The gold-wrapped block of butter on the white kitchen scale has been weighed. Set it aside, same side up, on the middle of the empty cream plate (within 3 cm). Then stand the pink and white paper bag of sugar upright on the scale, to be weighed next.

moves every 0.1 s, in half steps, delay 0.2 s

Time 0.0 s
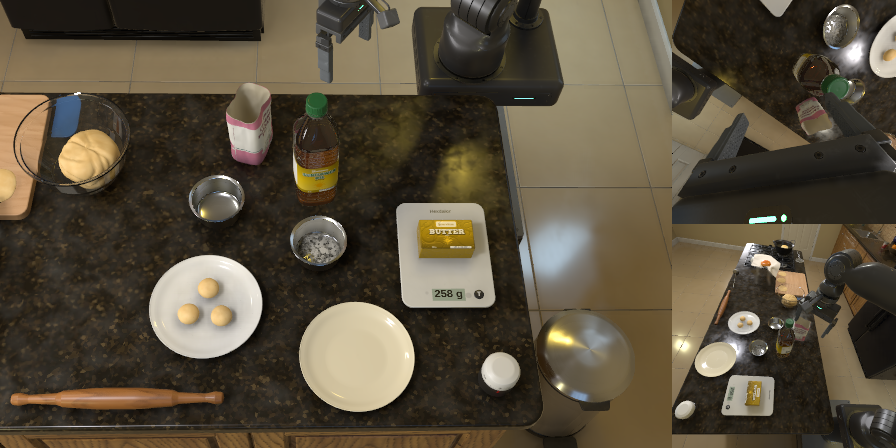C561 R512751470502600492445495416110e578703549

hold
R513500495498502496500
R534500490494506492500
R555506483491510486500
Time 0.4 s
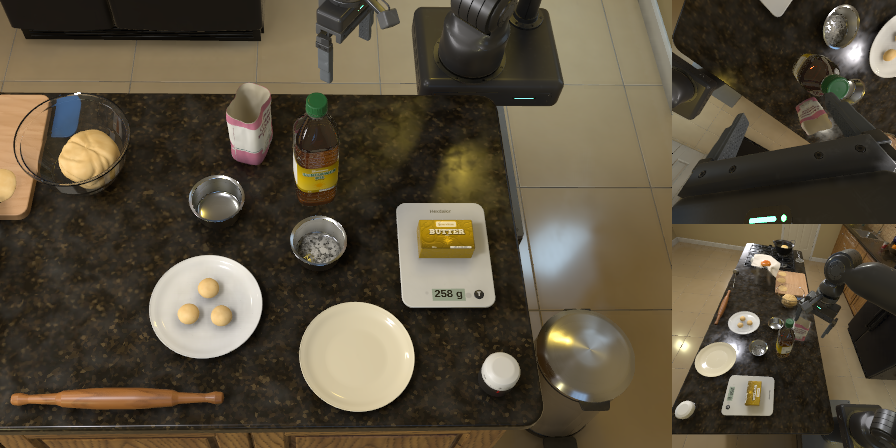C561 R513751470503600492445495417110e578703549

R571514474487514479500
R580530465482516475500
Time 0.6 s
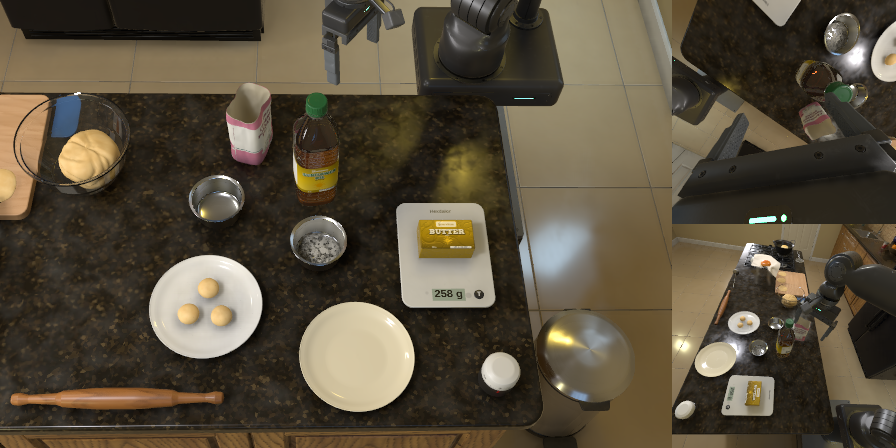C561 R521752467510599487440495420110e580702551

R582540462479514472500
R578552458479514472500
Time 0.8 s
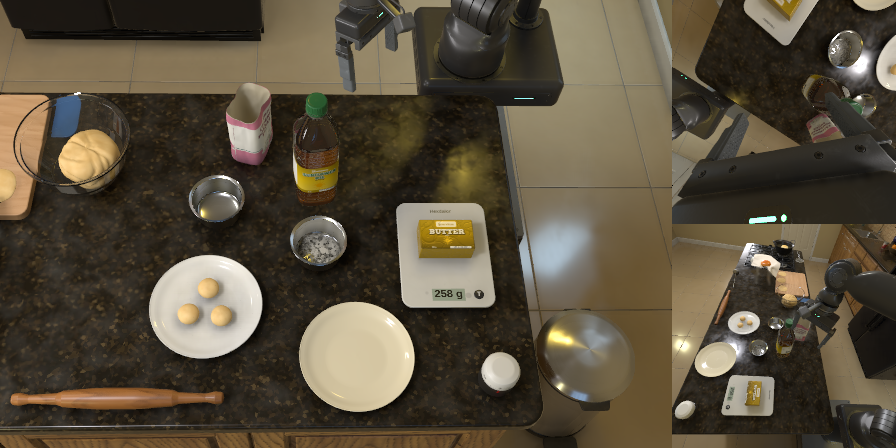C561 R530756464518596479435496424110e582702553

R572560455478514474500
R565568454477514475500
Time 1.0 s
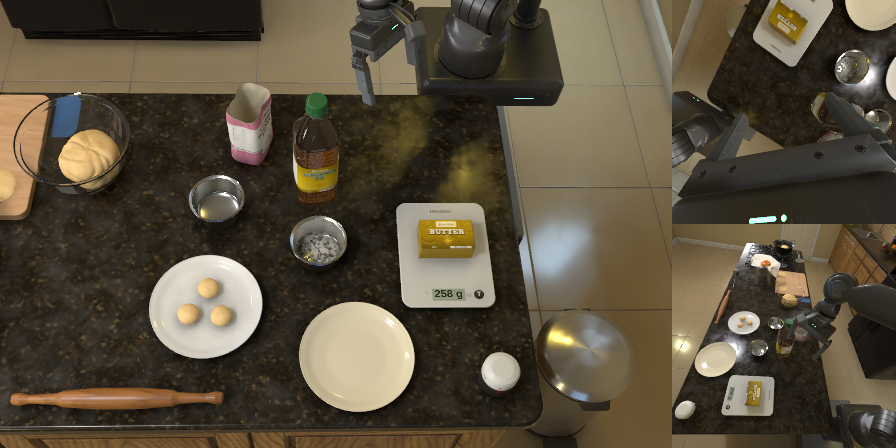C561 R536760460524593473432497427110e584701554

R558574453477514475500
R554578452475516477500
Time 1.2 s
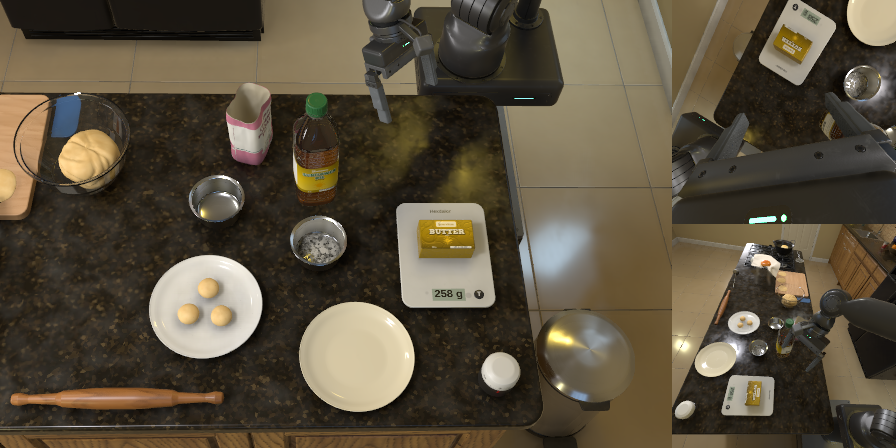C561 R545770454533586462427497431110e585701555

R548582452474518478500
R541582453475520480500
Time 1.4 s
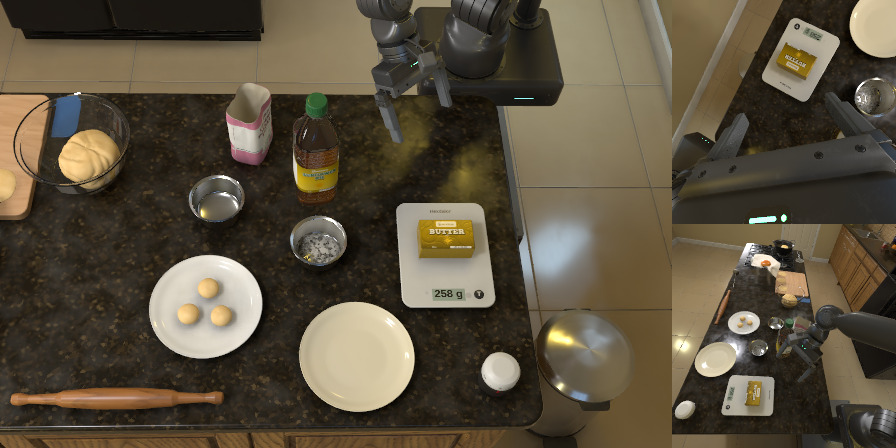C561 R549776450537581455424498435110e584701555

R535580454478522482500
R530572457480526487500
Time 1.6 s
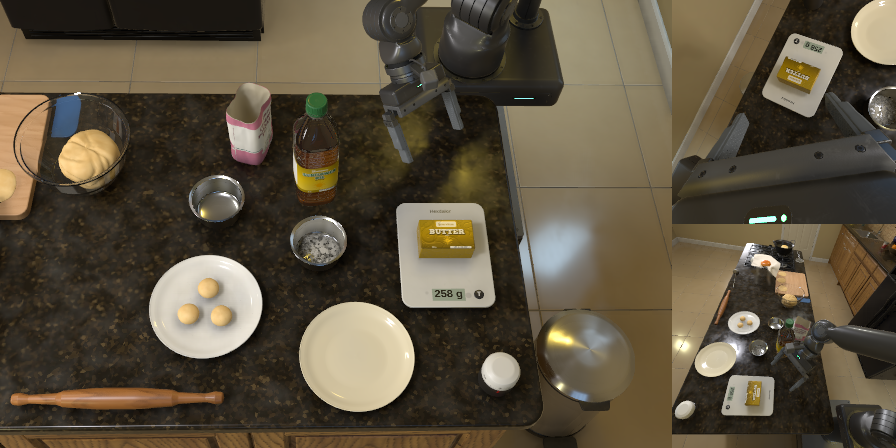C561 R555787443539572443418499443110e583702553

R523566461480530489500
R516556466483532492500
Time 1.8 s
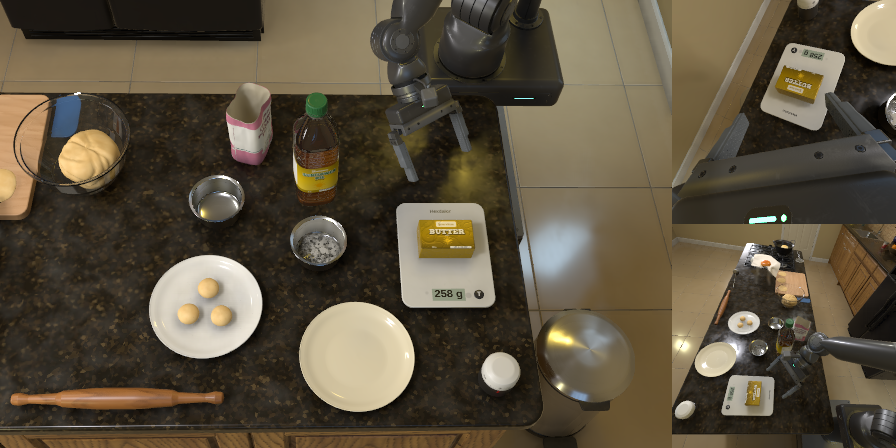C561 R558793440538567436414499449110e582702550

R512548470487532493500
R506536476490534496500
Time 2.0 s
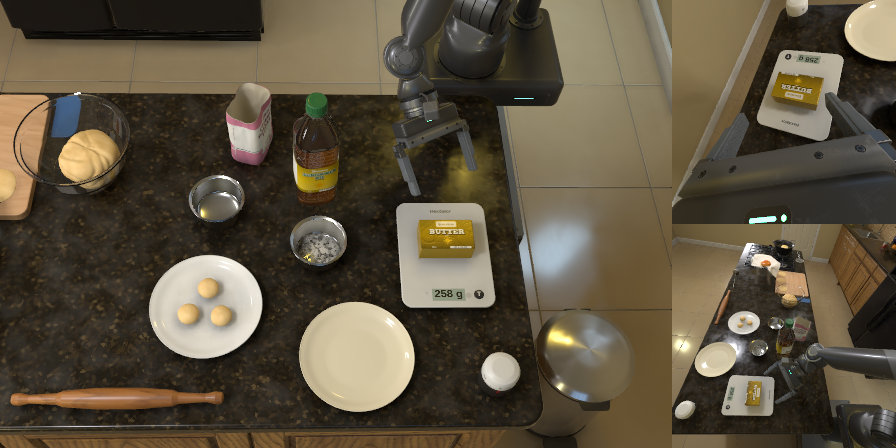C561 R559799436532561428409499459110e581702548

R501526479493536499500
R499518483496534499500
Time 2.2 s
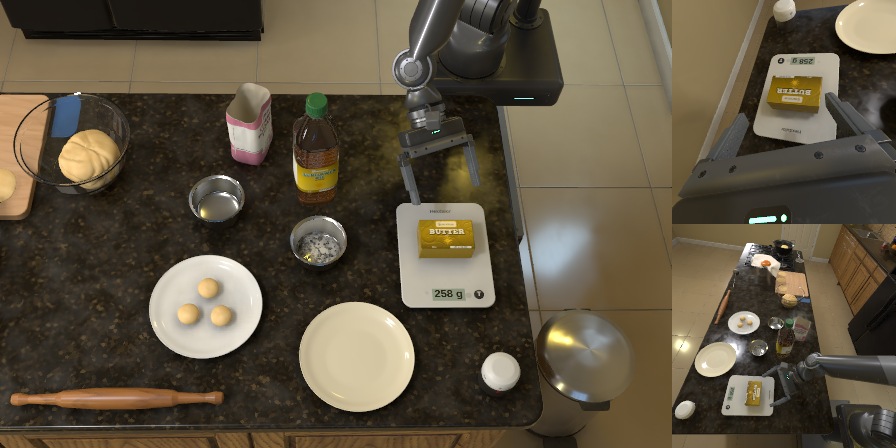C561 R560803433523558422404500471110e580703546

R497510489497532500500
R497504494497526500500
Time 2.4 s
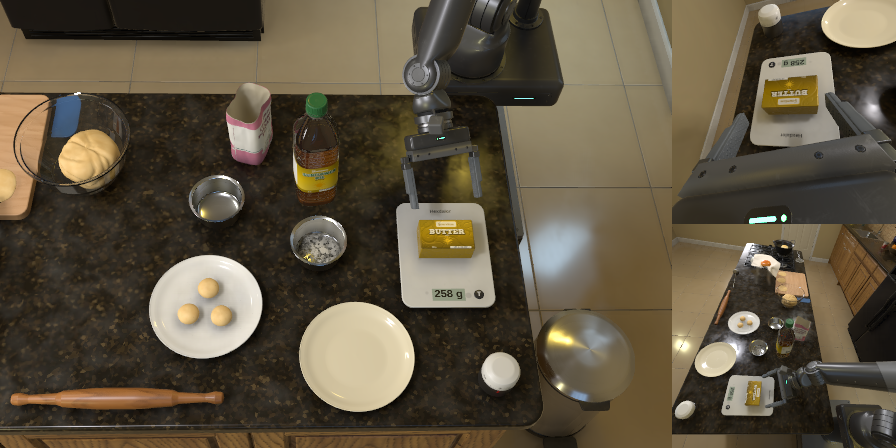C561 R560806431514556419401500483110e581703545

R498500496500520500500
R498500496500512500500
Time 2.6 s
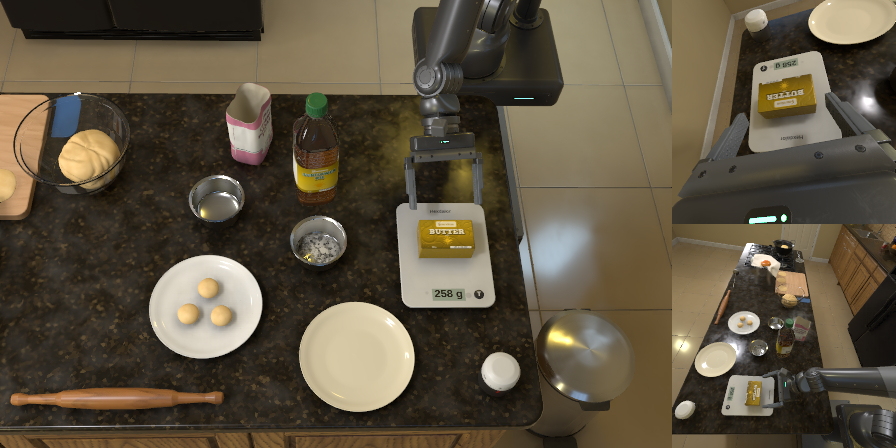C561 R560806431505556417400500494110e582703545

hold
R499500501
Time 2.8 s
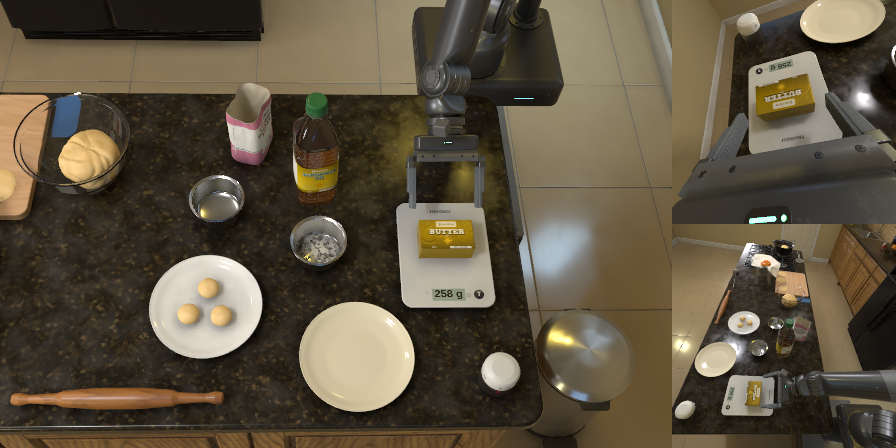C561 R560806430501556417400500499110e583703546

hold
hold
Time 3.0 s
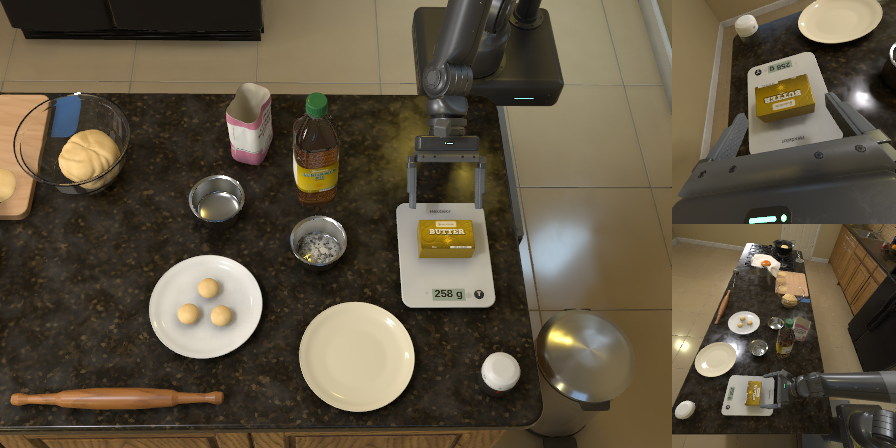C561 R560806430501556417400500499110e583703546

hold
R502506483
R505516466
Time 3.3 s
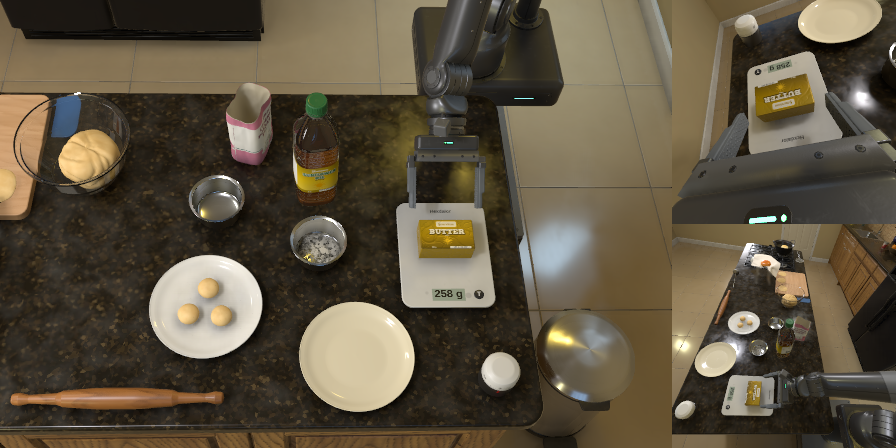C561 R560806430501556417400500499110e583703546

R503530456501502499500
R501536455
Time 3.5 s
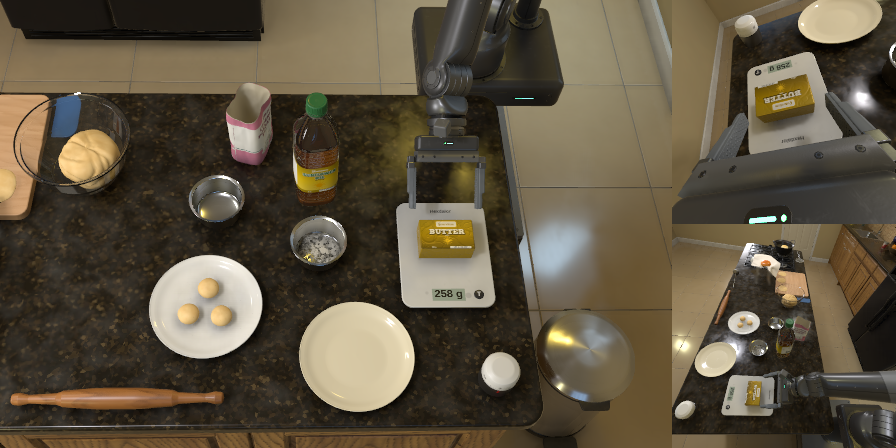C561 R560808427501556417400500499110e582703542

R501536458500500500500
R500532465
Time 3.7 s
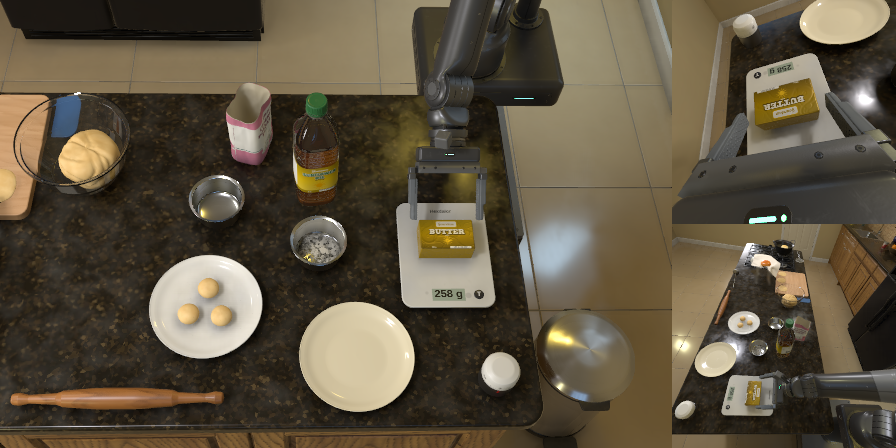C561 R560811423501556417400500500110e579705535

R499526472
R499520477e486512471
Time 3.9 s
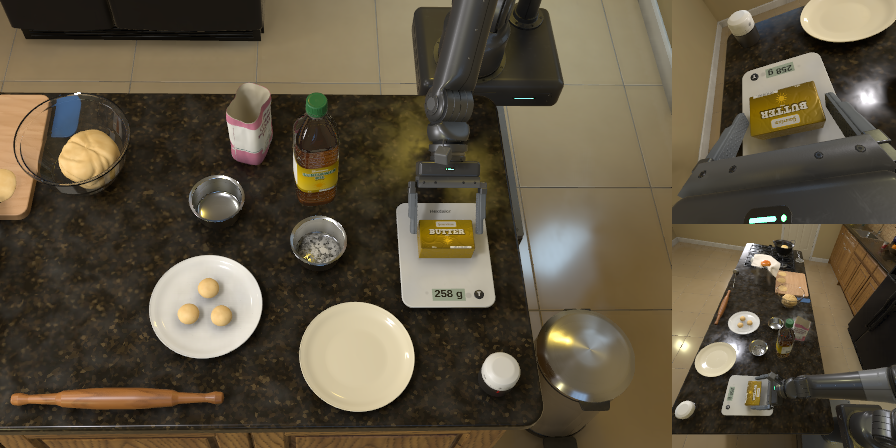C561 R561815419501556417400500499110e578707530

R498510487
hold
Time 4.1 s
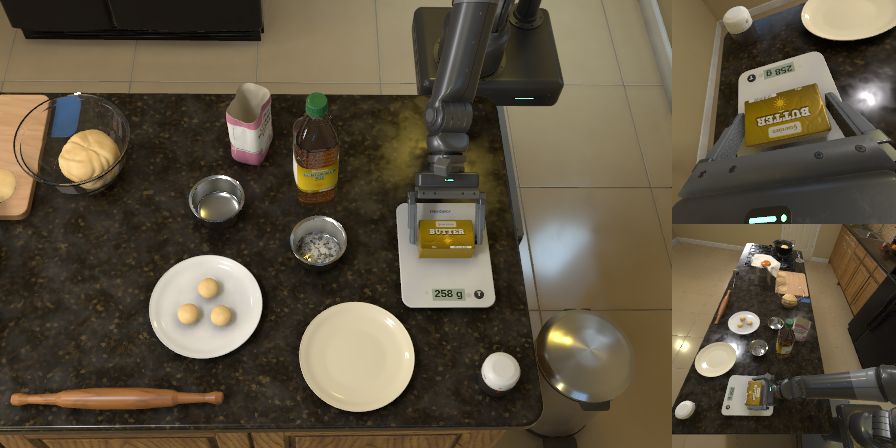C561 R561818415501556417400500499110e577709526

hold
R501500501500500500487
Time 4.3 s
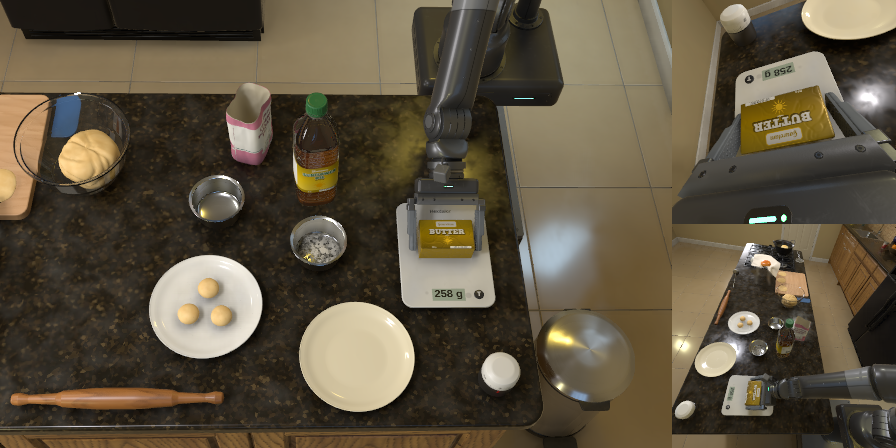C561 R560818415501556417400500499110e576709526

hold
hold
hold
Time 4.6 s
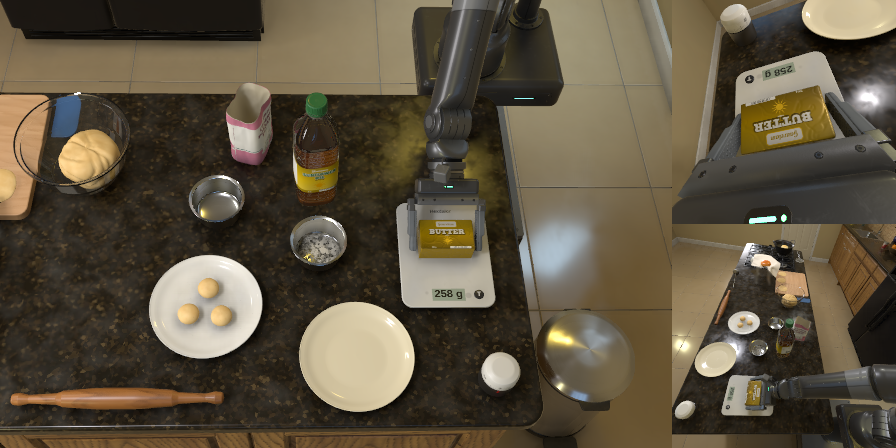C561 R560818415501556417400500499110e576709526

hold
hold
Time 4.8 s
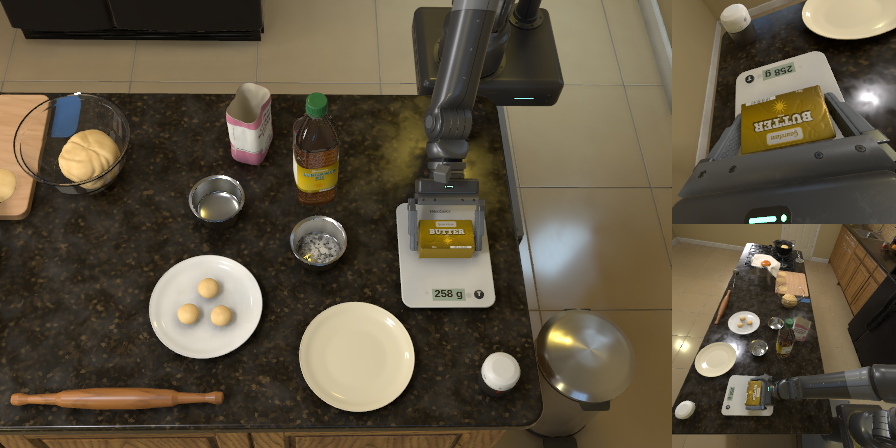C561 R561818415501556417400500499100e576709526

R500496500
R500480500
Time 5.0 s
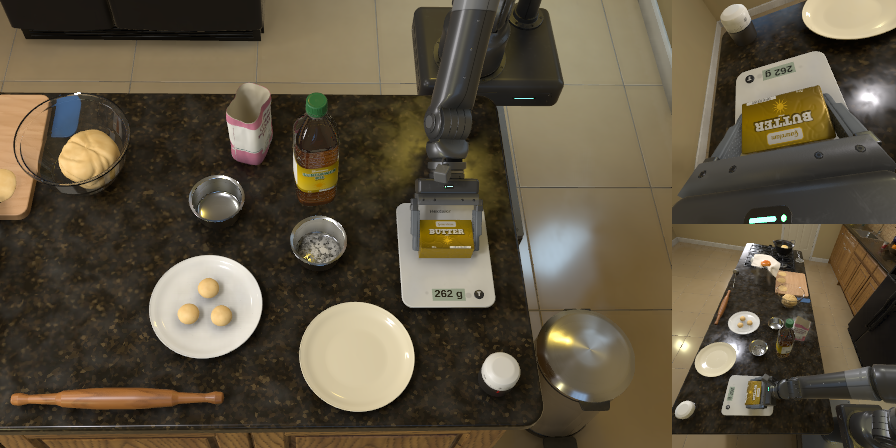C561 R560818415501556417400500499099e576709526

R499460499
R499456499
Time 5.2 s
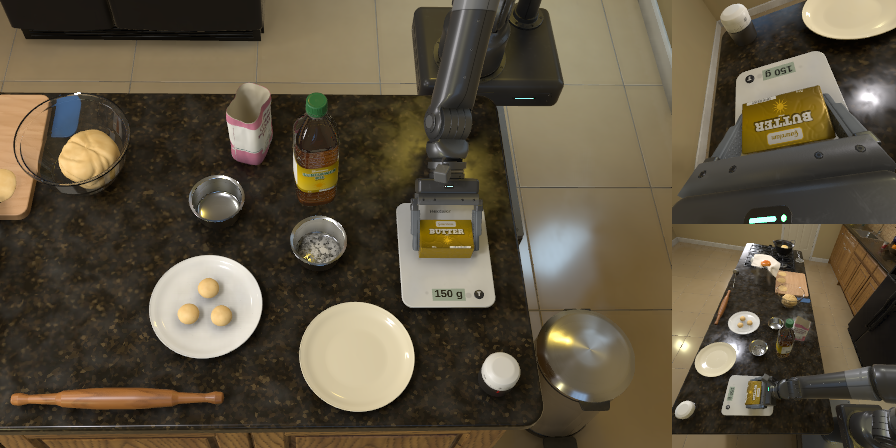C561 R561817415501556417400500499099e576708527

R500462500
R501478501
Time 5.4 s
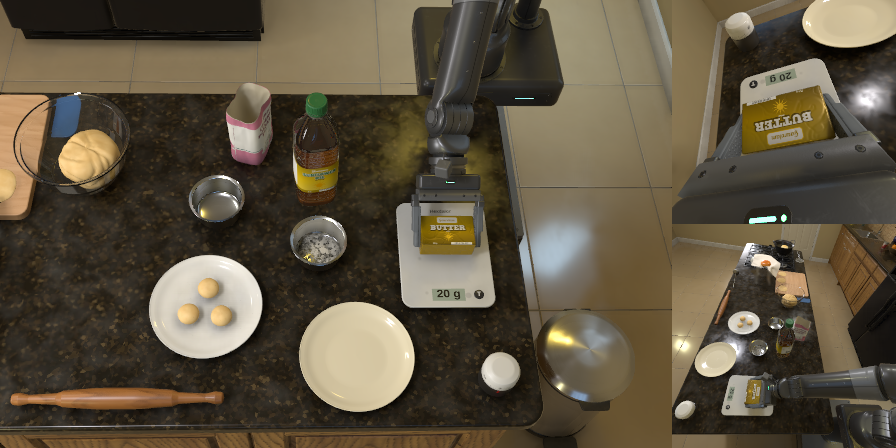C561 R560812415501556417400500499099e577707531

R500490500
R500498500
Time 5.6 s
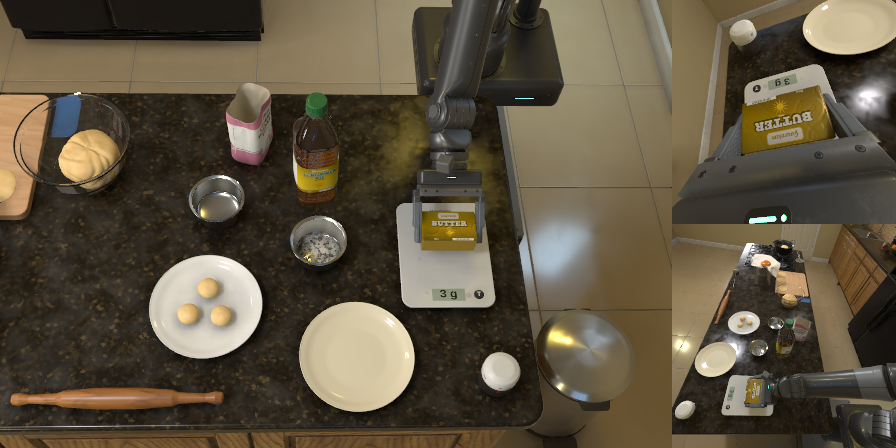C561 R560810415501556417400500499099e578706533

hold
R499498499
R488492483
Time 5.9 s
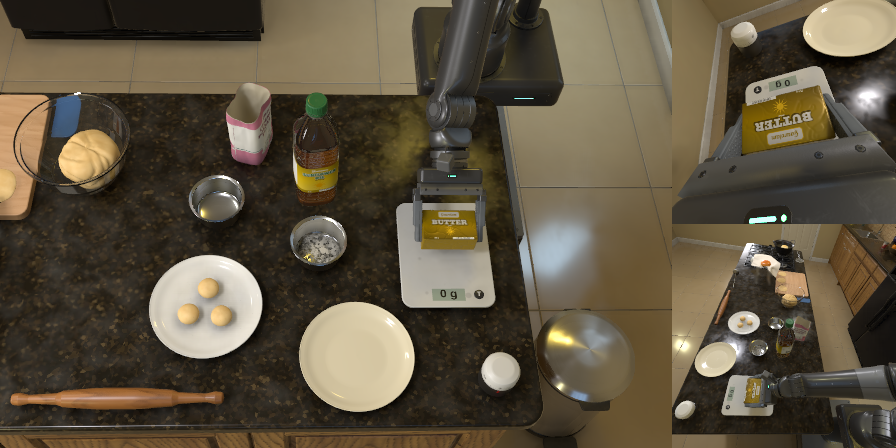C561 R560810415501556417400500499099e578706533

R475484465500502500500
R459476445
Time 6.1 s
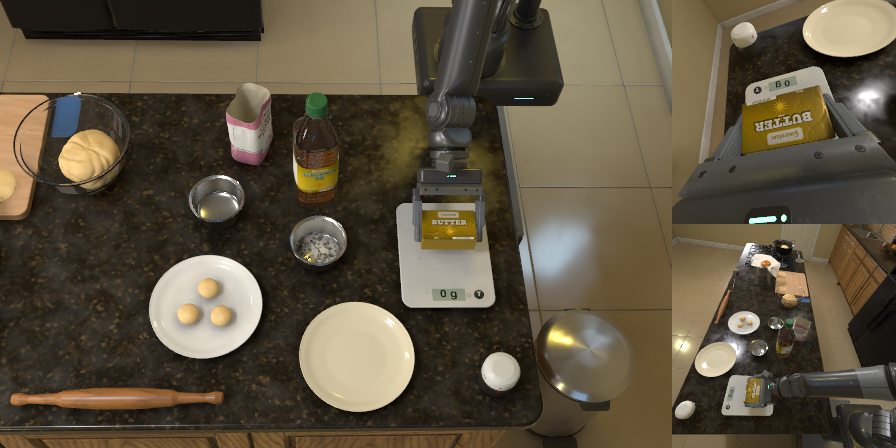C561 R559809412501556417400500499099e577707532

R447470431500504500500
R438468423500506500500
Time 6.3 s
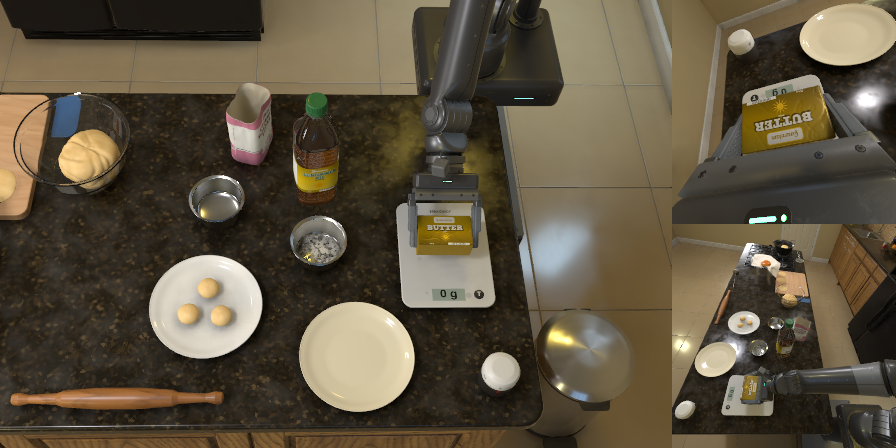C561 R554806406500556417400500500099e574708529

R437468419500508500500e432530467
R434472416499510501500e417538466
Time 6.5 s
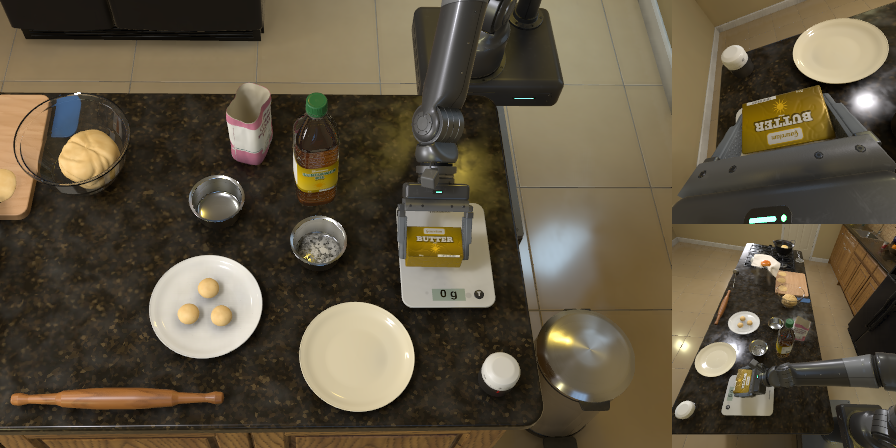C561 R547803397498556418400500503099e569710526

R431478416499512501500
R429488415499516499500e421556456
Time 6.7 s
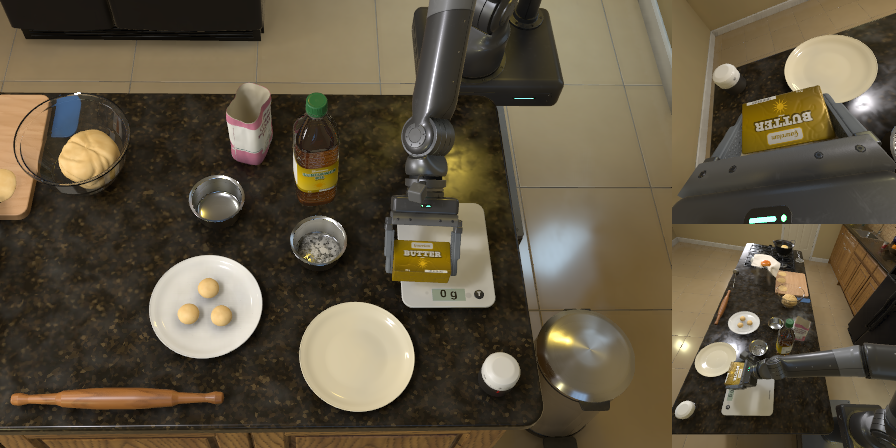C561 R540800388494556418400499507099e560715522

R428502416499522499500e456554439
R437524419500522500500e496552419
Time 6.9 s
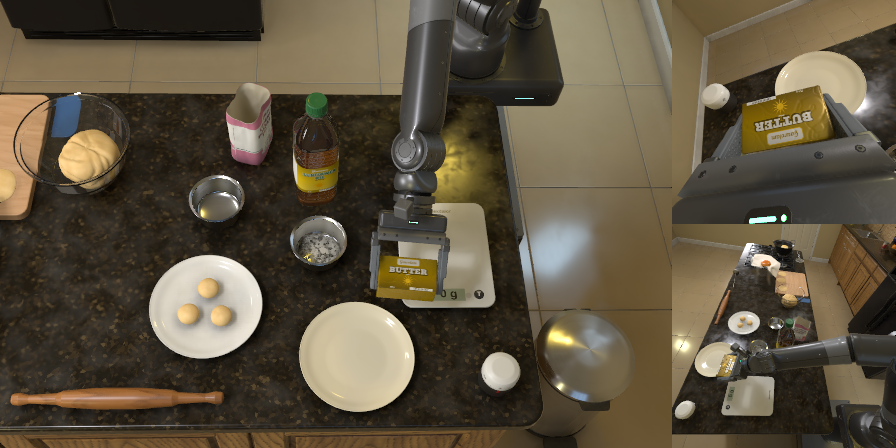C561 R532800378489556418401500514099e550721518

R437544424499524501500e520552412
R448558432499522501500e534552411
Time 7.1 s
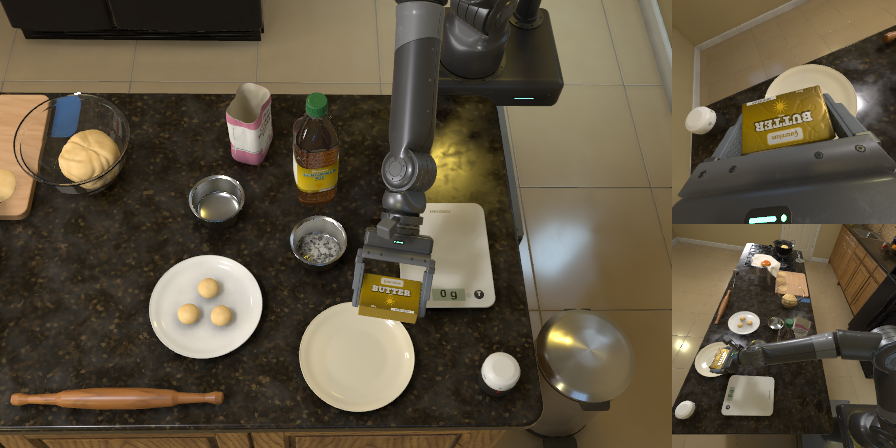C561 R527802372483556419402500520099e548727510

R457564443499520501500e540550417
R473560464500512500500e546538433
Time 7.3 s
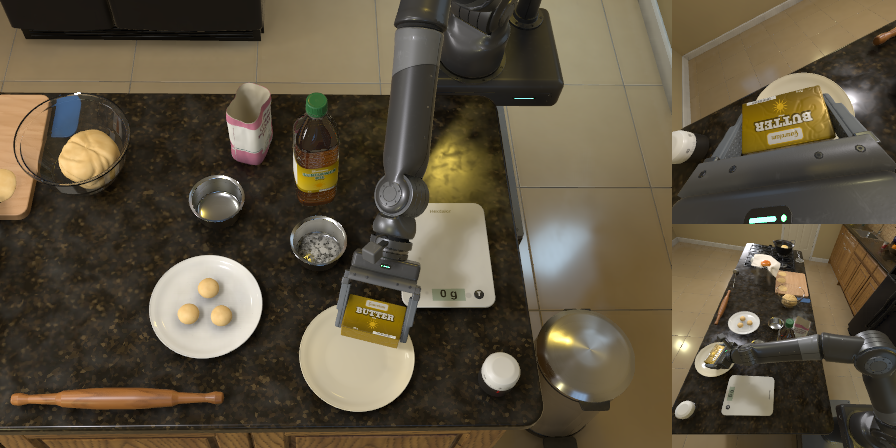C561 R521808365477556421404500528099e550732500

R490552485500506500500e540526455
R498538496e515516478
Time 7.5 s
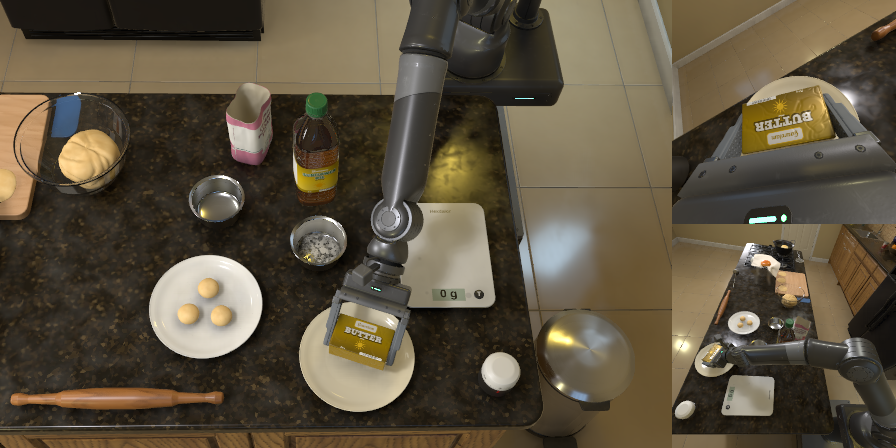C561 R517816360472556422406500533099e554737493

R501528499e491514492
R500512500e487506499
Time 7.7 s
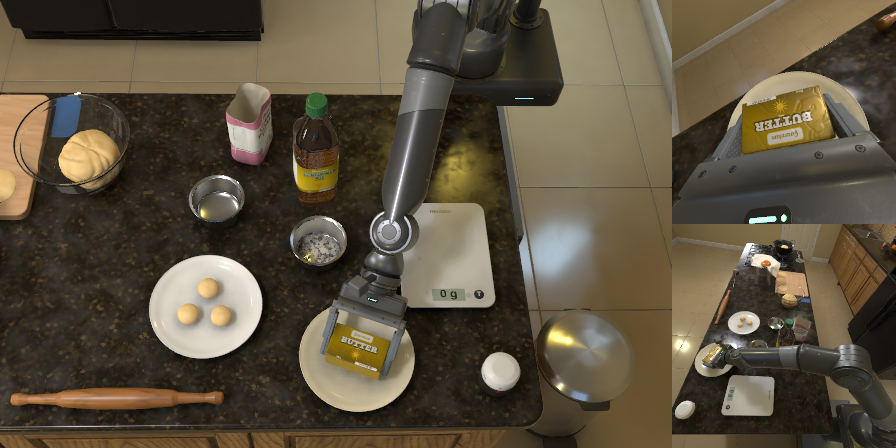C561 R517820359472556422406500534099e556739490

Re494502500
hold
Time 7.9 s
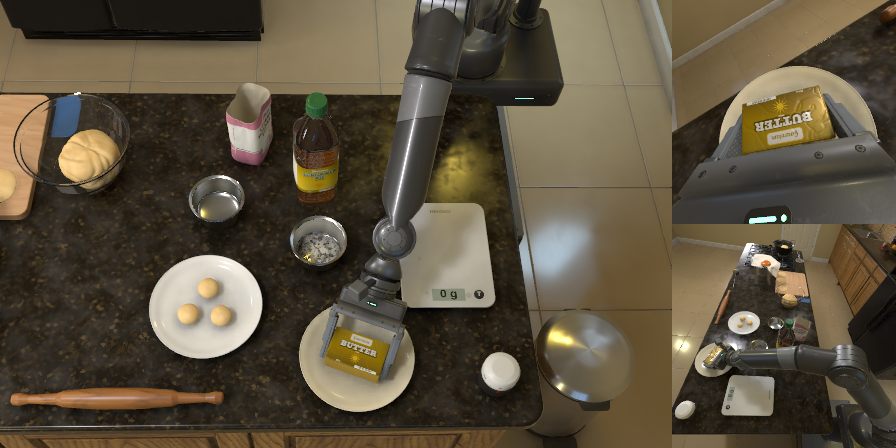C561 R517821359472556422406500534099e555740490

hold
R501502501500500500511
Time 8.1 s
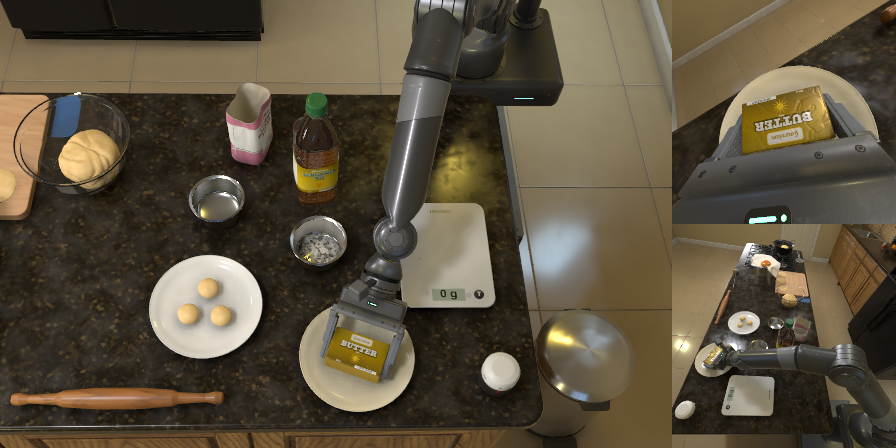C561 R517821359472556422406500534099e555740490

hold
R500502500
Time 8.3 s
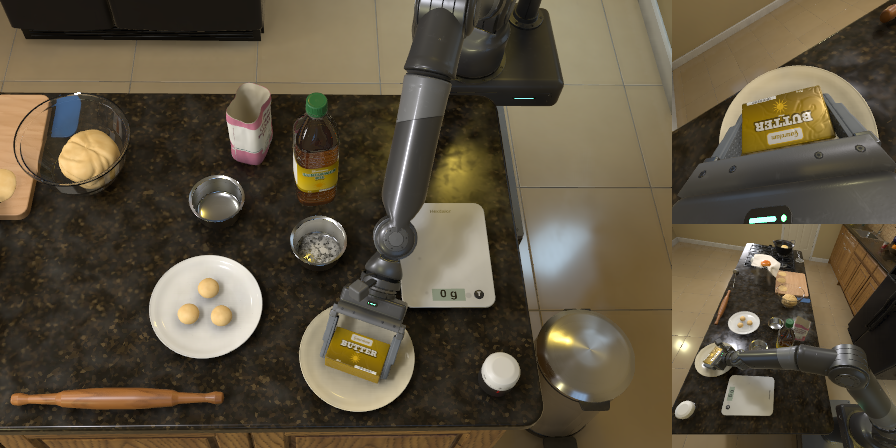C561 R517821360472556422406500534099e555740490

hold
hold
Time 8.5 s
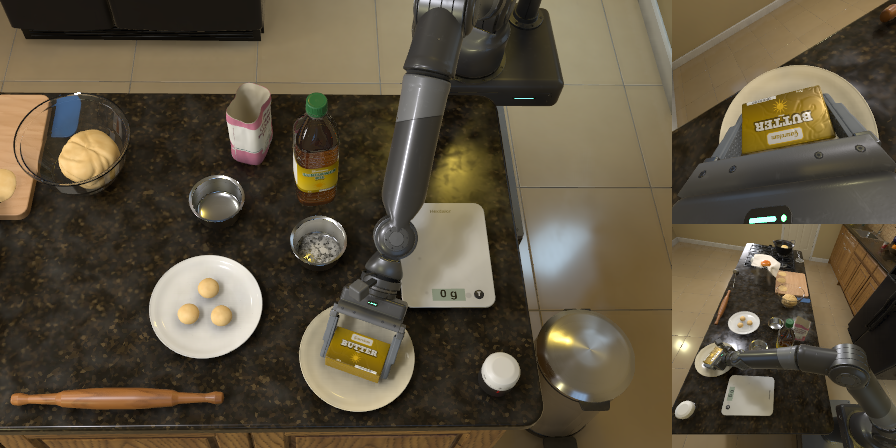C561 R517822360472556422406500534105e555740490

hold
R502490504
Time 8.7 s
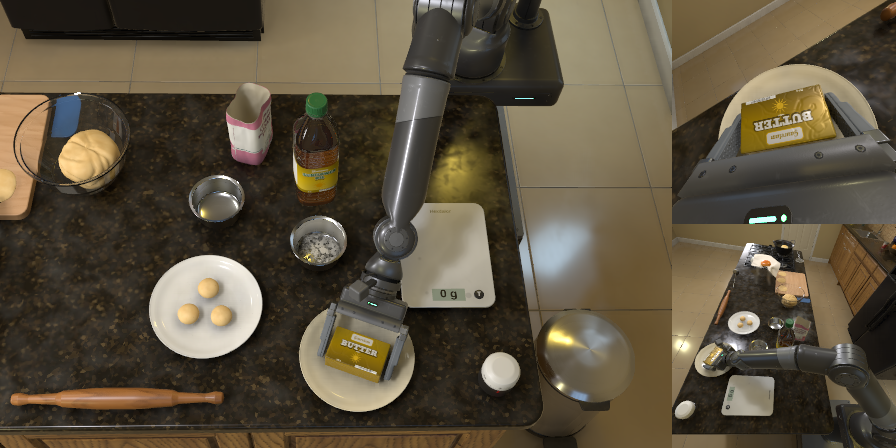C561 R517822360472556422406500534110e554740490

R506474514
R511456524e546460516
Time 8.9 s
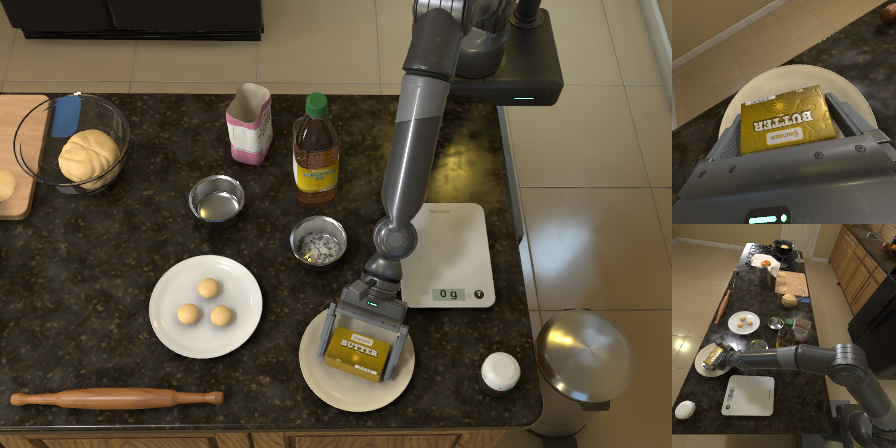C561 R517821360472556422406500534110e555739491

R511444532e587452510
R507430537e611452511
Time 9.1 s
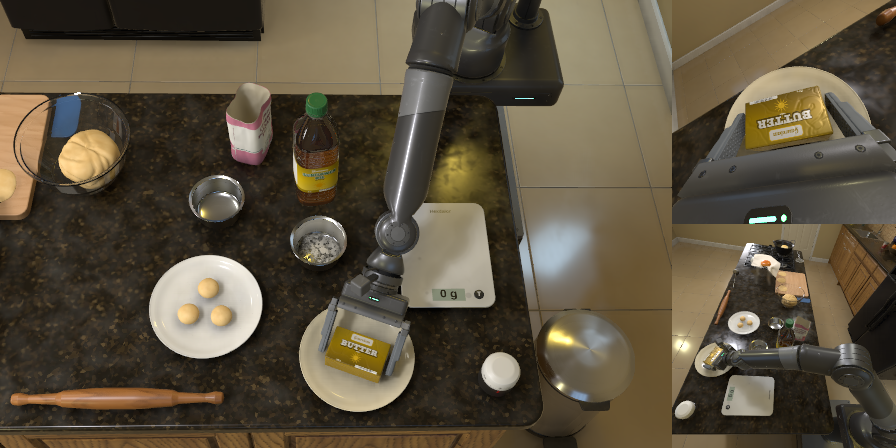C561 R519815363472556422406500534110e559736493

R493416548
R478410556503500500500
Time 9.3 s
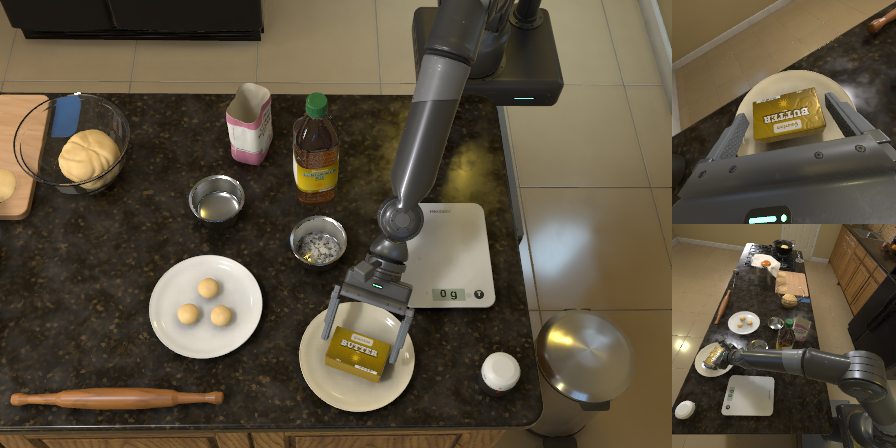C561 R519807367472556422406500534110e570730494

R464412562
R460418561
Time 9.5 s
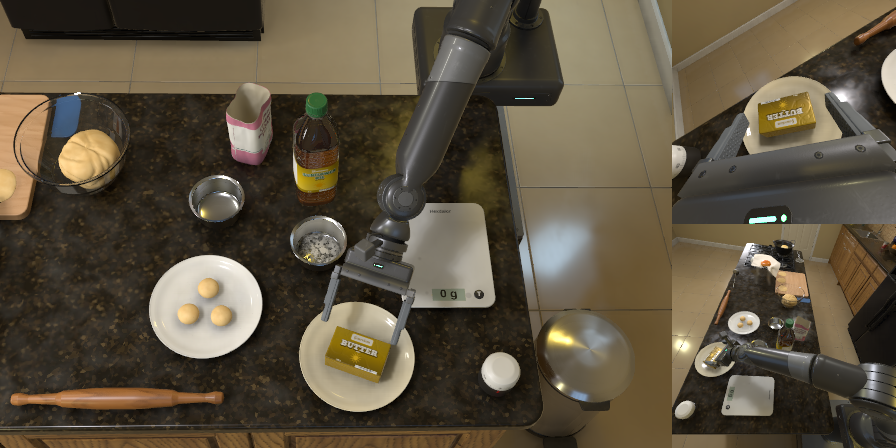C561 R516797374472557422406500533110e578725497

R450420562
R451426561503500500484
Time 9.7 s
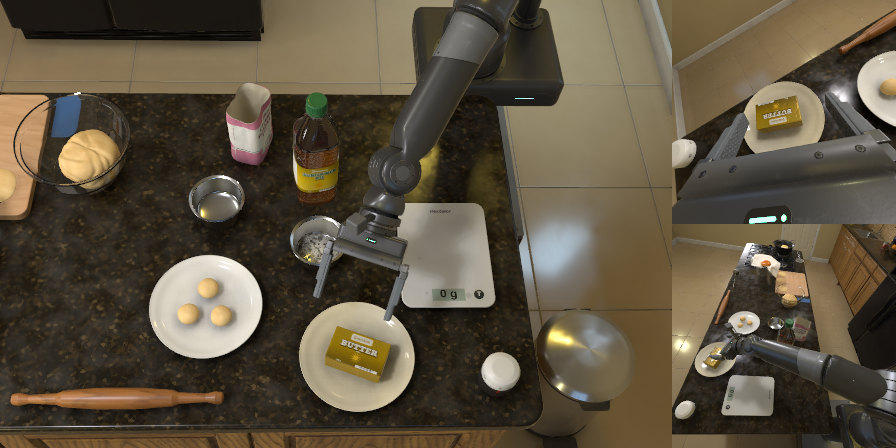C561 R512790379472557422406500534110e580721502

R445426564
R444430565
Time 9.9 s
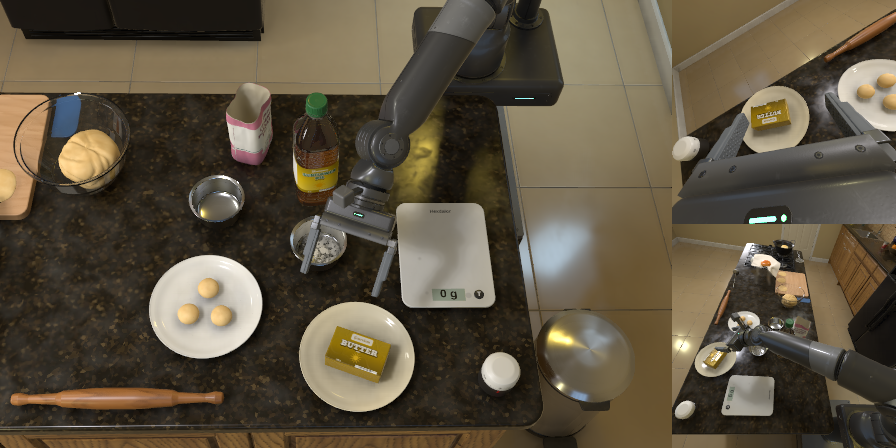C561 R506780387472557423406500534110e580718507

R441432568
R443434567
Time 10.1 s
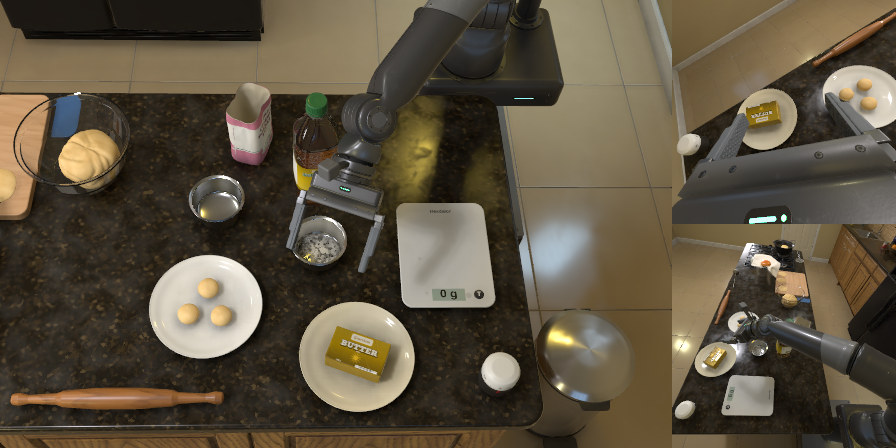C561 R500773394472558423406500534106e580715512

R440436570500498500500
R442442574
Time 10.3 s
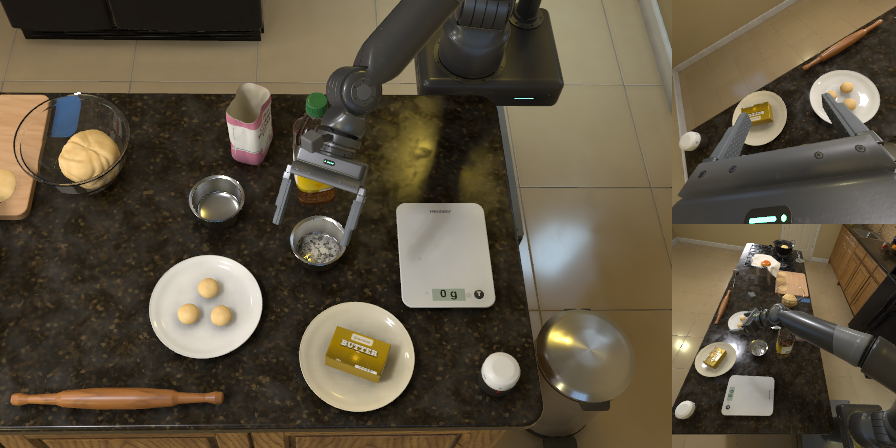C561 R493766402472558423406500534094e578713516

R442448580
R445454582500498500500
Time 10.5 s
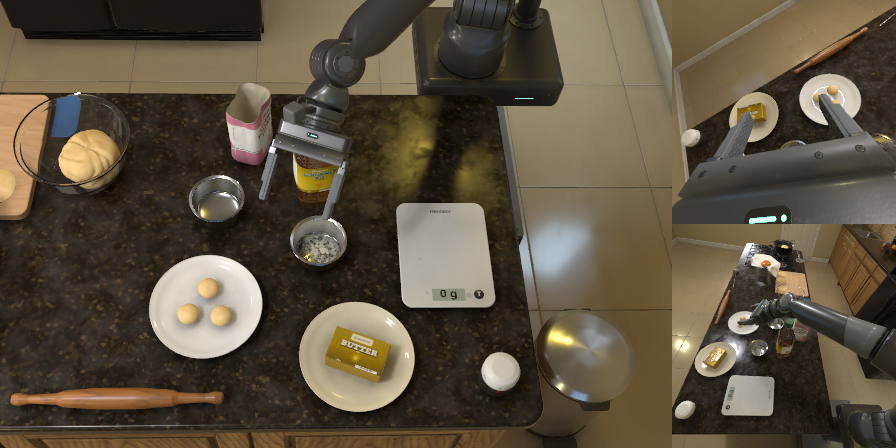C561 R487760410473558423406500533094e576711521

R445464588
R448474594500498500500
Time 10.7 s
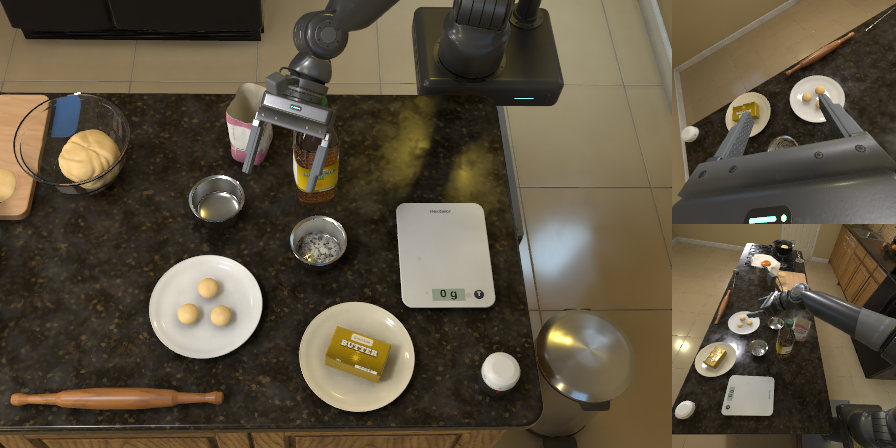C561 R481755419473557423405500532094e575709525

R455488598
R461502603500498500500
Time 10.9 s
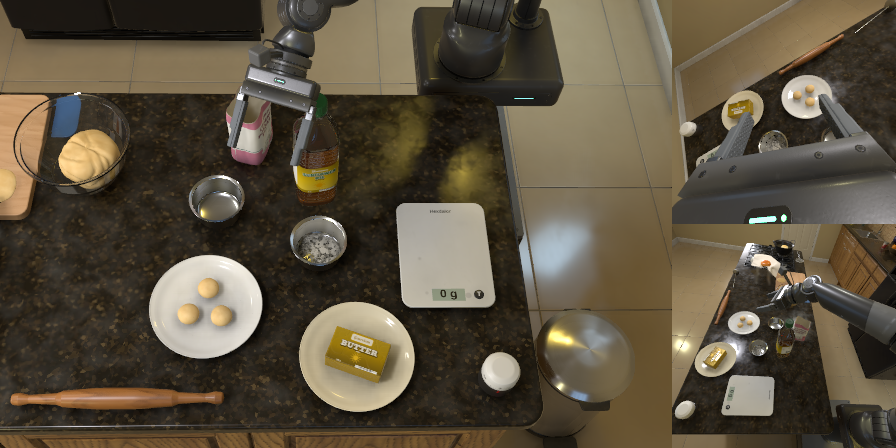C561 R475753430474557422405500532094e573708530

R469514606
R478528603501498499500
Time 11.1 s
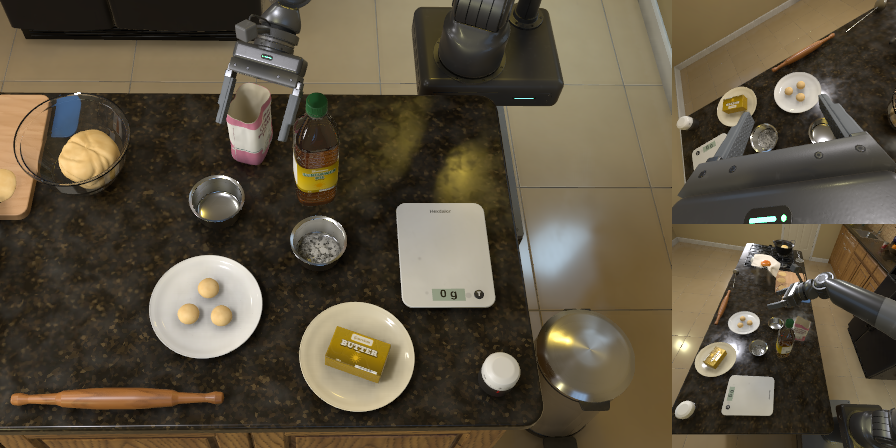C561 R472753438474557422405499531094e573707534

R486540599501498499500
R493550598501498499500
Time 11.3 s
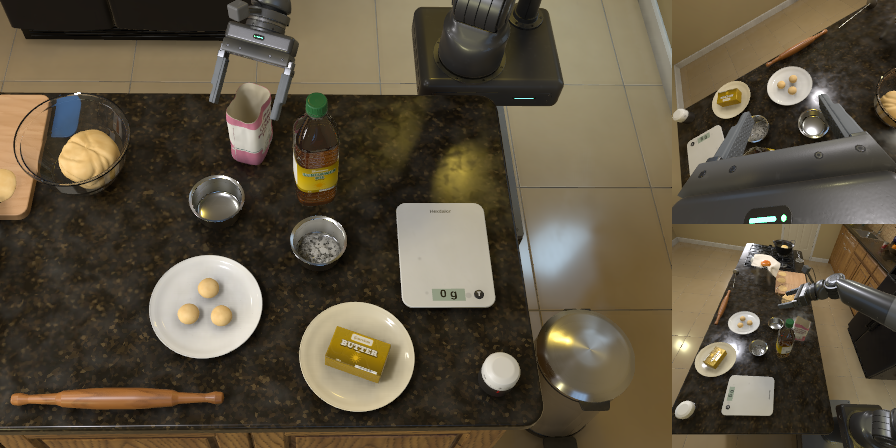C561 R469757452475558422405500530094e573705539

R499556595
R503562590
